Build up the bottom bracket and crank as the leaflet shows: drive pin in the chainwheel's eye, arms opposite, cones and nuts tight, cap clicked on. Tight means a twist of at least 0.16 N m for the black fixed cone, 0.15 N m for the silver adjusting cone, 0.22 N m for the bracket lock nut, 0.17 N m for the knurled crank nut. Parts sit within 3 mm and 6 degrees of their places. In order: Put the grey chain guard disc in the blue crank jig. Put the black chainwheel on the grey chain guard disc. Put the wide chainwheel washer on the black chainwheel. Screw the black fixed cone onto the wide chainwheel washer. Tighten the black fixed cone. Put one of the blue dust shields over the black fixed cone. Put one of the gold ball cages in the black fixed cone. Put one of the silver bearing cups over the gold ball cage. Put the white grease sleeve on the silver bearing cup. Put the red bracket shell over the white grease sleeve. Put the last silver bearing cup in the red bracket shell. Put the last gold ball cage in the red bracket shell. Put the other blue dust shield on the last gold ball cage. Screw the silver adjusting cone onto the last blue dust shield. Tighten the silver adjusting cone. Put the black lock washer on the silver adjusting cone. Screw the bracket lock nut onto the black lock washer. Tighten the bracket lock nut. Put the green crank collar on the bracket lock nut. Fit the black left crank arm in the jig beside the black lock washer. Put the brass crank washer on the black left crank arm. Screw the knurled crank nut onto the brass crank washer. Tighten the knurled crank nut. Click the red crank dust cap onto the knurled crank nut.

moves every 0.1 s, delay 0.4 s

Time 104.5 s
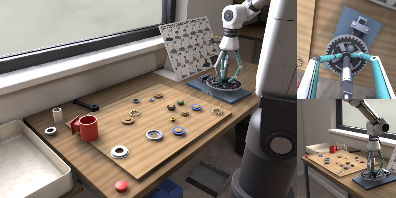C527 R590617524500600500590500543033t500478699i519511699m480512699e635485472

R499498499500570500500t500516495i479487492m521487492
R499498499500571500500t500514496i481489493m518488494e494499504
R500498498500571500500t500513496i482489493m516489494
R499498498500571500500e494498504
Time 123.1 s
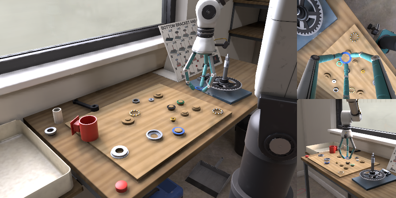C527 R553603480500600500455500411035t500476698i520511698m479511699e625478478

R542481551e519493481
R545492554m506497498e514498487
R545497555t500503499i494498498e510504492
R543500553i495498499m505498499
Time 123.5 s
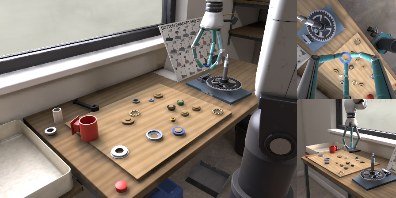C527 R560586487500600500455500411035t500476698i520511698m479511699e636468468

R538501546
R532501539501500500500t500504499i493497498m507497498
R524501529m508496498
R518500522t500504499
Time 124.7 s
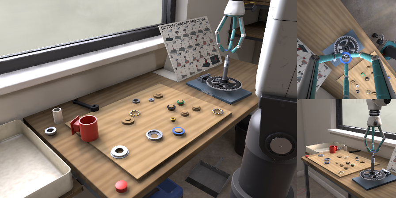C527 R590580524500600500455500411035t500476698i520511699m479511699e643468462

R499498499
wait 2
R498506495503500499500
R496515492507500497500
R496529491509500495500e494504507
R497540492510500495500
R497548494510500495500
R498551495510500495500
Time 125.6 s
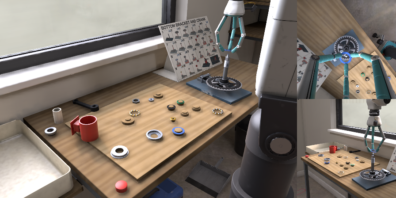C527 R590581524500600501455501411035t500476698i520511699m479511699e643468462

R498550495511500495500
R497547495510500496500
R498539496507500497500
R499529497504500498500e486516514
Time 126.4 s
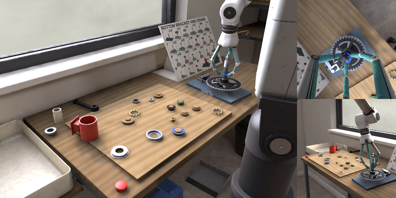C527 R589608522511597522456524414035t500476698i520510699m479511699e633473472

R500500499
R501499500
R501499500
R501499501
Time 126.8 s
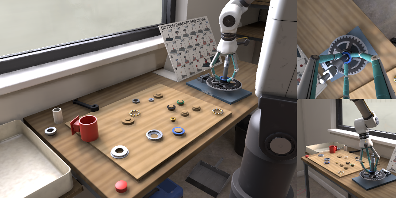C527 R589613522512597523456526414035t500476698i520510699m479511699e631476474

R501500500t500505499i493496498m506496498
R501500500
R500501500498500501500
R500501500496500502500
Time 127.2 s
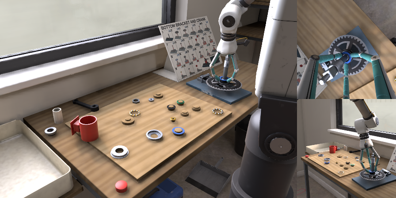C527 R589614523512597523456526414035t500476698i520510699m479511699e631476474

R501501500494500503500
R500501500494500503500
R501500500494500503500t500495502i506505502m498503501
R501501500494500503500t500494503i508506503
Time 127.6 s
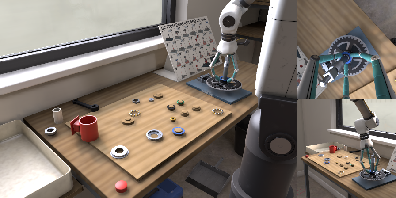C527 R590614523511597523456525414034t500477698i521510699m478511699e631476474

Rt500494502m497503501
R499500499i502501501m499501501
Rt500501500i499500500
Ri499499499m501499500
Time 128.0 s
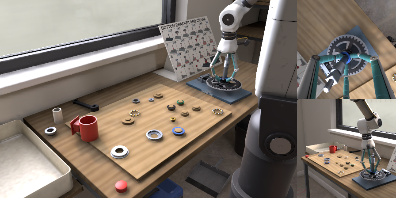C527 R590615523508598516455518412029t500479698i517509698m480511698e631476474

R500498499
R500499499
hold
Rt500499499i501501500m499500500
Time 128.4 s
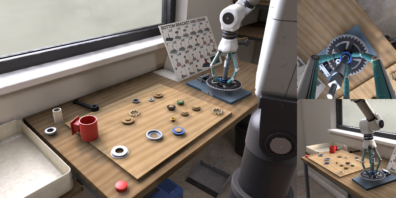C527 R590615523507599512455514412040t500473700i523513700m477513700e631477474

Rt500493499i505503500m494503500
Ri505503500
Rt500495500m496503500
R500498498
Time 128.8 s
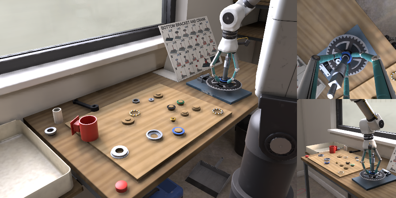C527 R590615523506599512455514412038t500475700i522513699m478513700e631477474

R500493499495500502500
R501488501488500506500
R501484502487500507500
R501483502
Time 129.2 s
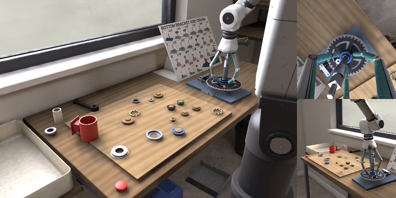C527 R590615523506599512455514412051t500468699i527516699m472516700e631477474

R500486500
hold
hold
R499498498
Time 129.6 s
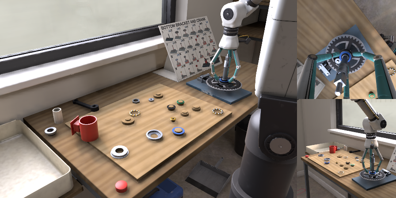C527 R590613523502600503454504411052t500467699i528516699m472516700e633477473

hold
hold
R499488499t500498500i502501500m498501500
R499476499
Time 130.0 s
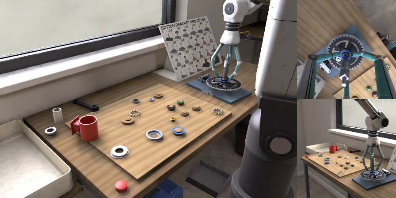C527 R590610523500600500455500411052t500467699i528516699m472516700e634477472

R500458499i502501500e513490488
R500445498
R500436498
R497433497
R487442491
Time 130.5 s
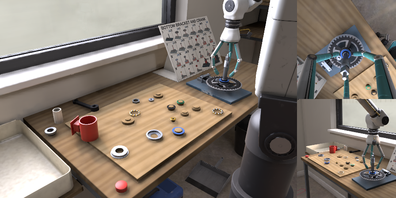C527 R590606523500600500454500411055t500466699i529517699m471517700e635476471

R473455483e501491496
R458476474e493499506
R448494470499499500500e486507515
R443509467e479512522
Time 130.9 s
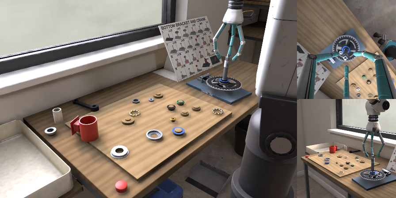C527 R589585523500600501454500411056t500466699i530517699m471517700e640469464

R441518466
R442522466500499500500
R442523466
R443523466500498500500
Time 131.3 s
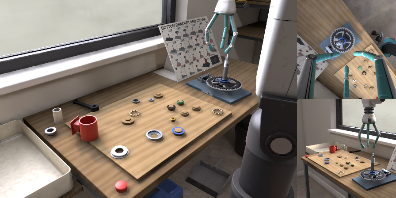C527 R576578515500600500455500411056t500466699i530517699m471517700e640466464

R442522465
R442521465
R442520465500499500500
R442520465
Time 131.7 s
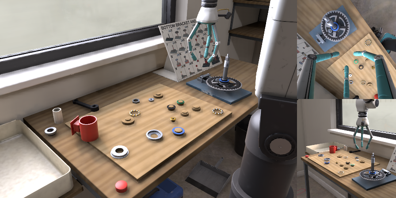C527 R559584506500600500456500410056t500466699i530517699m471517700e631471472

R443520464500498500500
R443520464
R443520464
R443520464500499501500
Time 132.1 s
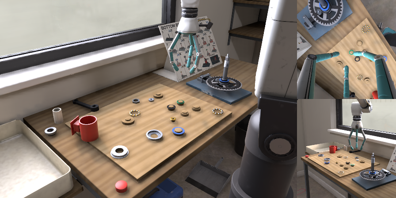C527 R538593494500600500457500410056t500466699i530517699m471517700e619481482

R444520464e447535508
R444521464e444535504
R445522465501499500500
R450525467
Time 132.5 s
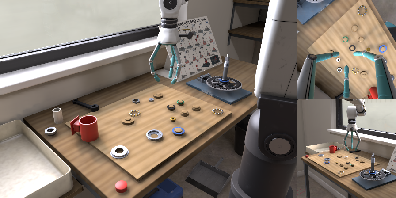C527 R521599485501600500459500409056t500466699i530517699m471517700e603494488

R458527471
R471527480
R484525488
R494517494
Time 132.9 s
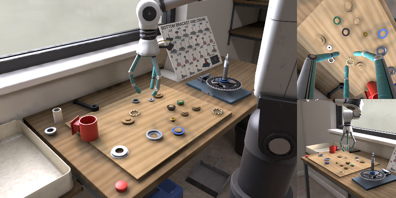C527 R500608473501600500460500409056t500466699i530517699m471517700e584506491

hold
hold
hold
hold
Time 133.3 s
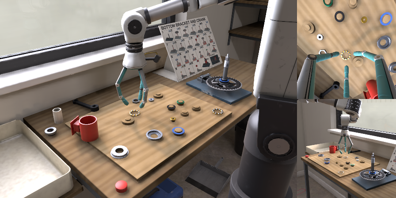C527 R490617467501600500460500408056t500466699i530517699m471517700e571515489

hold
hold
R501498499
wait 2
R500505500
R498512501
R498517502
R498518501
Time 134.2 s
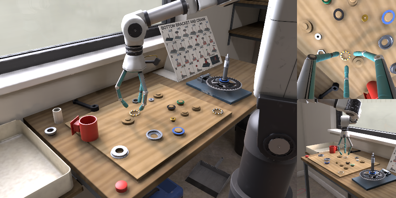C527 R490618466500600500460500408056t500466699i530517699m471517700e571516489

R500516500
R501514499
R501509498
hold
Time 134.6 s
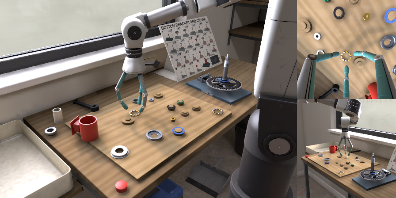C527 R489621467500600500460500408056t500466699i530517699m471517700e570518488

hold
R501500499
hold
Rm499501500
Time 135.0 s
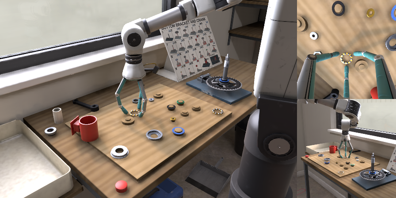C527 R489626467500600500460500408056t500466699i530517699m471517700e569520487

Rt500504500i496498500m504498500
R501499499
Rt500504500
Rt500504500i496498500m504498500
Rt500504500i496498500m504497500
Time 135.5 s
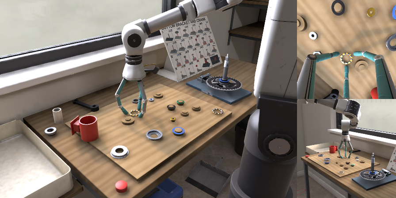C527 R489627467500600500460500408056t500466699i530517699m471517699e569520487

Rt500504500i496498500m504497500
Rt500504500i496498500m504497500
Rt500499500i496498500m505497500
Rt500501500i499499500m502499500
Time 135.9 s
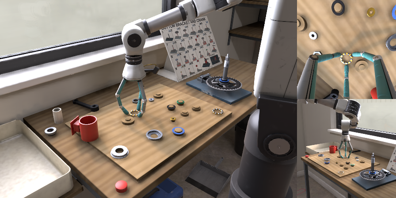C527 R489627467500600500460500408047t500471699i526515699m473516699e569520487

Rt500505499i494496498m507496498
Rt500510497i489493496m512493496
Rt500511497i486492495m515491495
hold
hold
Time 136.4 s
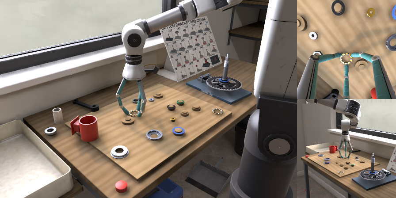C527 R489626467500600500460500408042t500473699i522513700m475514700e569520487

R500491498m514492496
R501482499i486493496
R503470501
R509462504
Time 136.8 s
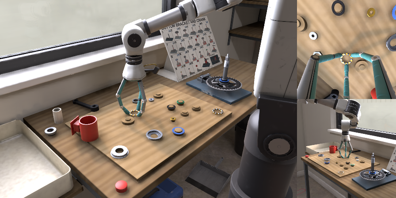C527 R489627467500600500460500408039t500475699i521512699m476514699e569520487

R521458510
R534459518
R546461525
R552463529
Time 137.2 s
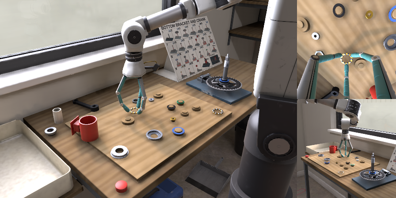C527 R489623468500600500460500408039t500475699i521512699m476514699e570518488

R556465530
R557467531
R558469531
R558470532
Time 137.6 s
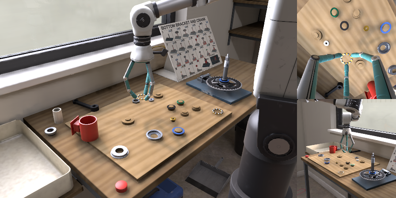C527 R498610473500600500460500408039t500475699i521512699m476514699e581509490

R559470532
R559470532e551459479
R559470532e548462476
R558469532e547464473
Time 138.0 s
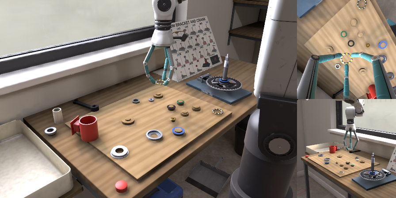C527 R517599483500600500460500408039t500475699i521512699m476514699e601496489

R558469532e542468472
R558470532e539471471
R560475532e534476472
R561482534
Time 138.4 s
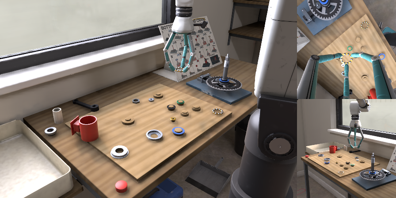C527 R534591493500600500460500408039t500475699i521512699m476514699e618482482

R563491535
R563496535
R561499534
R557500532e515501487
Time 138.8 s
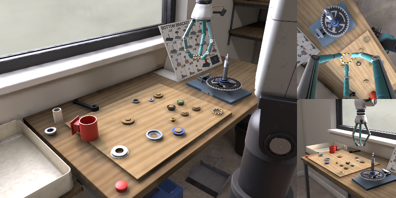C527 R556580505500600500460500408039t500475699i521512699m476514699e631471472

R547501526
R534501518
R520500510
hold
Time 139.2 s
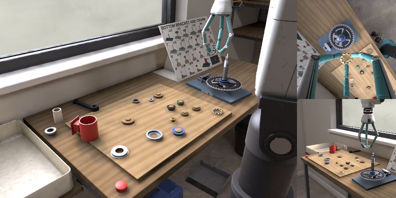C527 R577578516500600499460499408038t500475699i521512699m476514699e639466465

hold
hold
hold
hold
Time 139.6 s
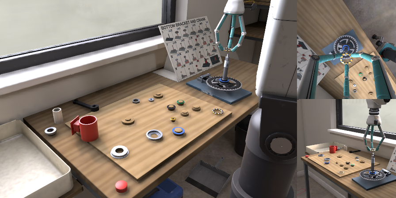C527 R590579524500600499460499408038t500475699i521512699m476514699e642466462

hold
R498499499
hold
R498499499i485494496m515493497
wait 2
R499508497502500500500
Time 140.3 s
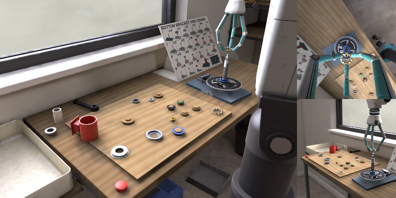C527 R591579524500600500460500408038t500475699i521512699m476514699e643466461

R499518496503500499500
R499532495505500498500
R498541496505500498500
R498547496505500498500e488517516
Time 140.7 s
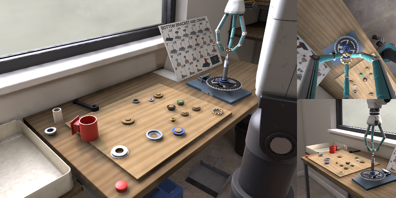C527 R591579524500600500460500408039t500476699i521513699m476514700e642466462

R498549497505500498500
R499548497505500498500
R499545497505499498500
R499537497
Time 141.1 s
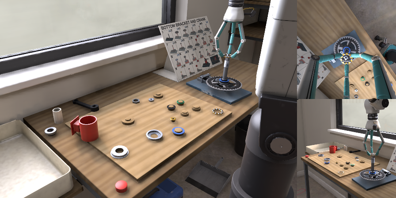C527 R590588523502600504460504409039t500476699i521513699m476515700e641467464

R499528498
R500517498i486493496m516492495
R499509498501500500500
R500503498
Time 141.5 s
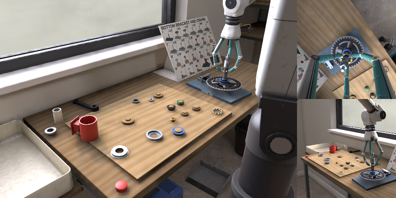C527 R590604523504599509460510409039t500476699i521513699m476515700e636472469

R499501498
R500500499
R500499500
R501499501
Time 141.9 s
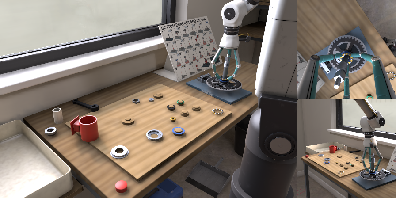C527 R590612523505599511461512409038t500476699i521513699m476515700e633475472

R500499501
R500500501
hold
R500500500498500501500
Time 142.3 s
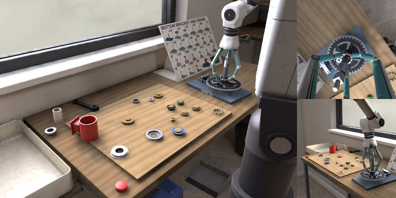C527 R590613523505599511461512409038t500476699i521513699m477515700e632475473

R500501500496500501500
R500502500494501502500
R500502500494500503500
R500501500494500503500
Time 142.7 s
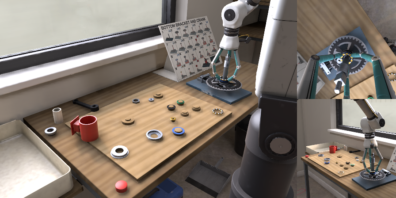C527 R591613524505599511461512409038t500476699i521513699m477515700e632475473

R500500500494500503500
hold
hold
hold
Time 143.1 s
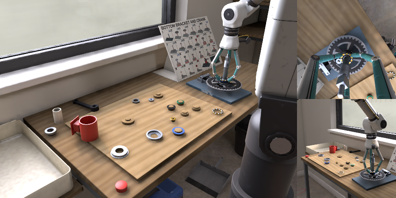C527 R591614524503600505460506408038t500476699i521513699m477515700e632477473

Ri485494496m514492496
hold
hold
Rt500504499i492497498m507496498
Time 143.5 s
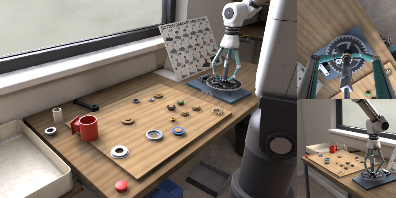C527 R591614524500600500460500408038t500476699i521513699m477515700e632479474

Rt500501500i500499500m501500500
Rt500499500i501500500m499501500
Rt500499500i501501500m499501500
Rt500498500i501501500m498501500
Rt500497500i502502500m498501500
Rt500495500i504502500m497501500
Rm498500500
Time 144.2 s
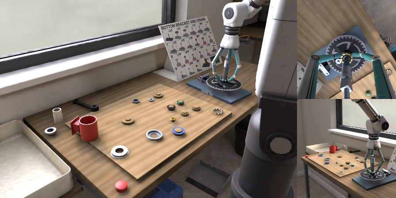C527 R591614524500600500460500408041t500475699i523513700m476516700e632479474

hold
hold
R500494499t500499501i501500500
R500486499e504500497
R500474498e509496493
